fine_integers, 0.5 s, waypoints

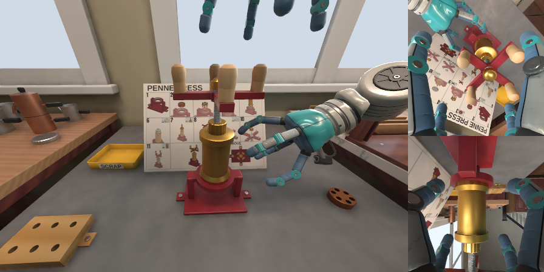R 397 -109 145, 4 82 -57, -69 44 58, 100, tips 0 -57 123, 57 0 123, 0 57 123, -57 0 123. L 398 -75 358, 0 0 -100, -100 8 0, 126, tips 0 73 123, 73 0 123, 0 -73 123, -73 0 123. Base. Head 0 28. Camera 168 0 309, 88 0 -47, 0 -100 0
39738,-10855,14494,-9003,23259,11928,9987,0,-5664,12311,5664,0,12297,0,5663,12297,-5664,0,12297,39802,-7476,35781,-21348,23032,-15,12610,0,7273,12311,7281,0,12307,0,-7280,12308,-7281,0,12308,0,0,0,-11,4890

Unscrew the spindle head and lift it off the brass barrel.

40023,-9198,14165,-9007,23256,11929,10552,0,-5966,12311,5970,0,12294,0,5969,12294,-5970,0,12294,39705,-7489,35740,-21339,23053,-1,12610,0,7274,12311,7282,0,12307,0,-7280,12308,-7281,0,12308,-4,0,1,-13,4889
